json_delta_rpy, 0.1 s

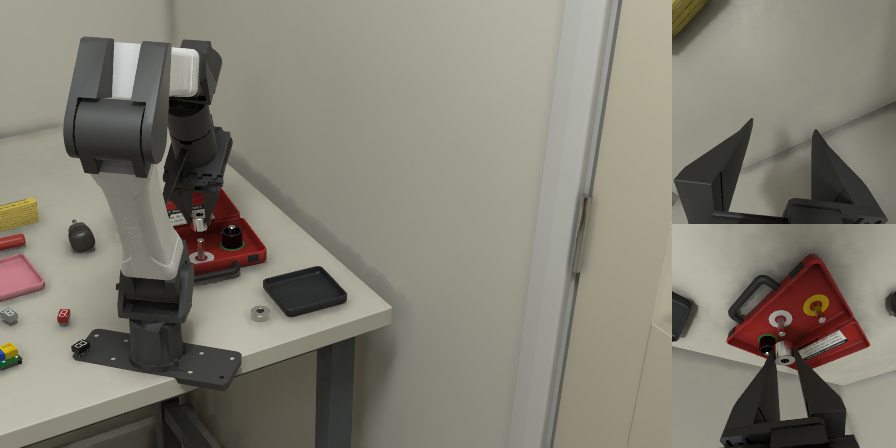R 285 -275 872, 43 4 -90, -10 100 0, 24. L 388 222 910, -4 -3 -100, -5 100 -3, 75. Camera -984 -760 1623, 85 20 -49, 24 -97 3

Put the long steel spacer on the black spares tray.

{"right": {"position": {"x": -0.5, "y": -0.1, "z": 0.0}, "rotation": {"roll": 0.0, "pitch": 0.1, "yaw": 0.1}, "grip": 0.19}}
